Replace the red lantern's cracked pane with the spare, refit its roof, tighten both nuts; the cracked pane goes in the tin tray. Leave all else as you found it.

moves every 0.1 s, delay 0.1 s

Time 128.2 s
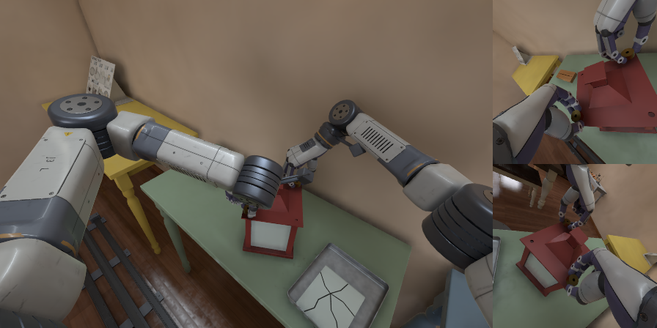C538 R539608366500600500400500493016t515532624i524562625m506563625r490540564l479539558e583562295 L503608340500600500525500403017t516469624i524438625m506437624r490459564l479461558e431546336

R500500501500546500500t502524491m499487495r500500497 L499500501500546500500t504463481i497517493m499518491r500500497l501500498
R500499500500550500500t503522492m500489496l500500498 L499499501500551500500t504465482i497515494m499517492l501499498
R499499500500548500500t502521492r500500497l500500498 L499499501500549499500t503467484m499516493r499500497l500500498
R500500501500545501500t502518494i498490497m501492497l500500498 L499499502500545499500t502470486i498513495m500514494l500500498
R500500501501544501500t502514496i498492498m500494498r500500497l500501498 L500499501500544499500t500473489i499512496m500512495r500500497l500500498
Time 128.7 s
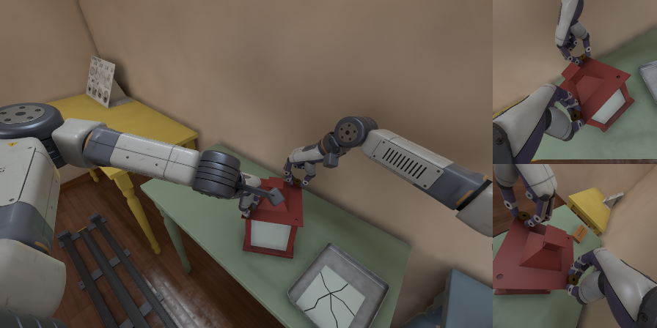C538 R539608366501600500422501562015t515532624i524562625m506562625r490540560l479540555e603562286 L503608340499600500452499412015t517467623i522438624m505438624r490460560l479460555e411547328

R500500501500544500500t502511497i498493498m500495498l500501498 L500500501500544500500t499476491i499510497m501510496l500499498
R500500501500543500500t502509498i498494499m500496499r500501498l500501498 L500500501500542500500t499480492i499509497m501509496r500499497l500499498e483496488
R500500501500542500500t501507498i499495499m500497499r500501498l500501498 L500500502500541499500t499482493i499508497m500508496
R500500501500541500500t501507498i499496499m500498499 L500500501500541499500t499484494i500507498m500508497l500499499
R501500501500541500500t501505499i499497499r499501499 L501500501500541499500t499482494r500499499l500499499
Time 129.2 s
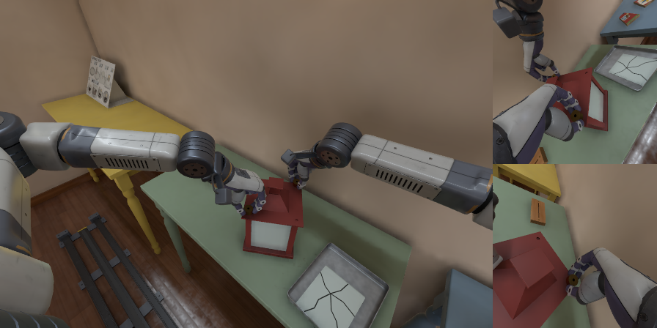C538 R539608366500600500483500599017t514531624i524562626m506563625r490541557l478541552e605555285 L503608340499600500406499466016t516468623i523438624m506437624r490459557l479459552e400547321

R501500501500541500500m500498499r499501500l500500501 L501500501500541500500t500475490i499510496m500511495e507513507
R501500501500543500500t502507498i499496498 L501500501500543500500t500473489i498511496m499512495r500498499e513519511
R501500501500549500500t502509498m500497499r500501500 L501500501500549500500t500471488i498513495m499515494
R501500501500554500500l500500499 L501500501500553500500t500470488i498513496
R501500501500556500500t502512497i498494499m500496499 L502500500500556500500
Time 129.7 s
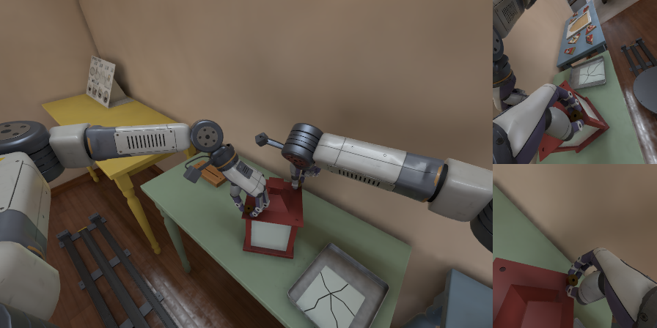C538 R539608367500600500555500583017t515530624i524562625m506563625r490542557l478541552e593553292 L503608341500600500408500540015t516468623i524438624m506437624r490457556l478458551e404553325

R501500500500550499500t502517495i498492498m500494498e451504516 L502500500499551501500t500472488
R501500500500531499500t503516495i498493498m500495498r500501499 L502500500499532501500t499476490i498510496m500512495
Rt503514496 L502500499500513501500t498480493i498508498m500509497
Rt503511497i499495498m500496498 L501500499t497484494i498506498m500507497
R501500500t503510498i499495499m500497499 Lt497486496i499504499m500506498
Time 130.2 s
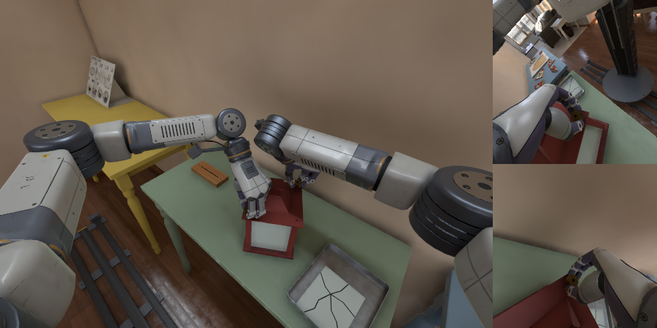C538 R539608366500600500591500541016t514531624i524561625m506562625r490543556l478541551e575556297 L503608341501600500444500583016t515468624i524439625m506437625r490457556l478458551e418557332

Rt502508498i499496499m500498499 Lt498488497i499504499m500505498
R501500500500497500500t501504499i499498500m500499500 L501500500500498501500t499495498i500502499m500503499
R501500500500493500500t500500499i500501500m500501500 L501500500500493501500t501500500i500499500m500499500
R501500500500478501500t500498500i500503500m500502500 L501500500500477501500t500502500i500497500m500498500
R501500500500459501500t500496500i500505500m500505500 L501501500500459501500t500504500i500495500m500496500e468494485
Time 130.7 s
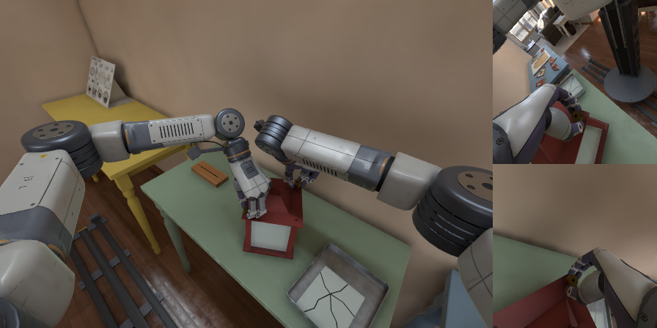C538 R539608366501600500588500547019t515529624i524563626m506563625r490543556l478541551e576556297 L503608341500600500438500579019t515471624i524437625m506436625r490457556l478458551e417557332

R501500500500448500500t500496500i500506500m500505500r500499502l500499501e548495483 L500501500500448500500t500505500i500494500m500495500r500501502l500501502
R501500499500446500500t500496500r500498506l501498505 L500500499501447500500i500495500m500497500r500502506l501502505
R500500499500449500500r500499504l500499504e540499481 L500499499501451499500t500502500i500498500r500501504l500501504
R500501499500453501500t501500500r500497504l501499503 L500499499500454499500r500503504
R500501500500456501500t500501500r500498504l500500502 L500500500500457499500r500502504l500500502
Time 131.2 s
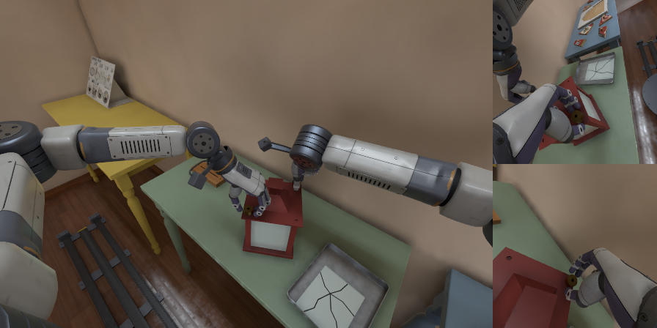C538 R539608367501600500524500597030t515524624i524569626m506568625r490542561l478540555e596554290 L503608341500600501400500507029t515475624i524431625m506431625r490459561l478460555e402553324

R499501500500457501500e521502488 L500500500499458500500
R499500500500458501500 L500500500500459500500e502503501
R500499500500459500500r500500502l501500502 L500500500500458500500r500500502l500500502
R500500500500458501500 L500500501500457500500
R501501501500457501500r500501501 L501500501500456500500r500499501e523500516
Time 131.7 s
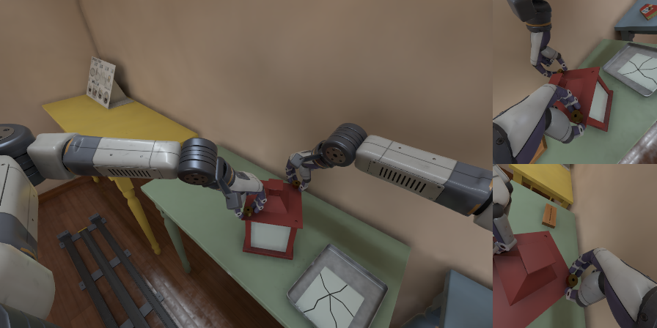C538 R539609366501600500454501589029t515525624i524569626m506568625r490539565l478540557e606556284 L503609340499600500420499440029t515475624i524431625m506432625r490461565l478460558e400553322

R501501501500456501500r500501501l500500502 L501500501501456500500r500499501l501501502
R500500500500454500500 L501500501501454500500
R499499500501452500500 L500499501500452500500e547498523
R499500500501452500500 L500500500500452500500
R500500500500454500500 L500500500500454501500
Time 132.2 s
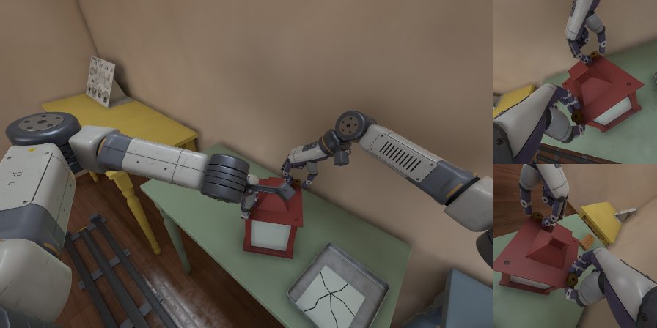C538 R539607367500600500405500531029t515525624i524569626m506568625r490540566l479539560e599563288 L503607341501600500486500401029t515475624i524431625m506432625r490460566l479461560e415551331

R500500500500458500500 L500500500500458501500e545492515
R499500500500472500500 L500500500499473501500
L500500500500488501500
R501501499
hold
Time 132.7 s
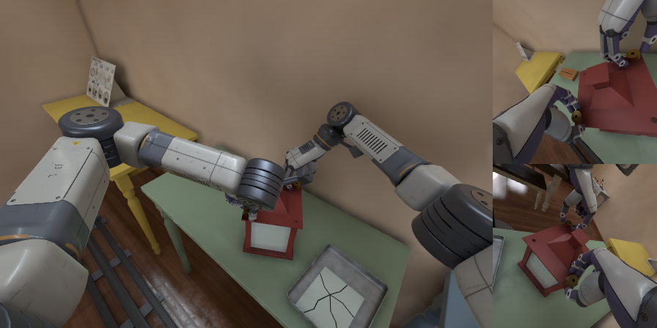C538 R539609366500600500401500484029t515525624i524569626m506568625r490540566l478539560e580563296 L503610341500600500533500406029t515475624i524431625m506432625r490460566l479461560e432552337

hold
hold
Rt500505500i500494500m501495500 L499499500500501500500t500495500i500503500m500504500
R500500500500501500500 Le498492500
R500500500t500505500i500494500 L500500500500501500500m500504500
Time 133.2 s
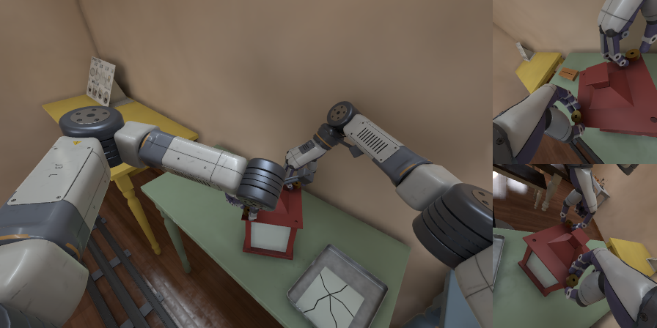C538 R539609366500600500401500484025t515527624i524566626m506566625r490540566l478539560e580563296 L503609341500600500532500405026t515473624i524433625m506433625r490460566l479461560e432552337

R500500500500503500500t500504499i500497499m500498499 L500500500500503500500t500501500i500503500m500503500e497488499
R500501500500511500500t502519494i498490497m499492497r500500498l500500498 L500501500500511500500i500503501e489492497
R500500501500521500500t504532487i497484494m499486494r500500497 L500500500500521500500
R500500500500536500500t504533485i497483493m499485493l501500497 L500500500499535500500t502482495i499506498m500507497r500500499l500500499
R500500500500547500500t504531487m499486494r500500497 L500500500499547500500t504464486i498514494m499515493r500500497l500500497
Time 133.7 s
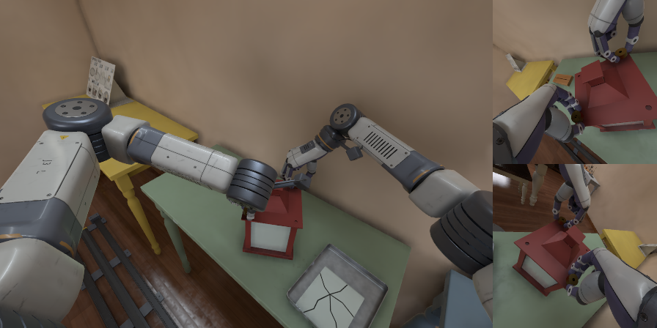C538 R539609367500600500400500504016t515532624i523563625m506562624r490540564l478540558e586564293 L503609341500600500513500401021t515473624i524436626m506437625r490460566l479461560e428548336

R500500500501550500500t504528489i498484494m499488495r500500497l501501498e544495477 L499499500500550499500t505461482i497517493m499518492l501500497
R500500500501548500500t503524491i498485495m500489496l501500498 L500499500501548499500t503471488i498512496m499514494r500500497
R500500501500545501500t503521493i498488497m500492497r500500497l500500498 L500499501501545499500t502470487i497514495m500515493r500500497l501499497
R500500501500544501500t502516495i498491498m500494498l500500498 L500499501500544500500t501471488
R500500501500544501500t502510497i499494498m500497499r500500497l500500498 L500500501500543500500t500478492i498510497m501510496r500500497
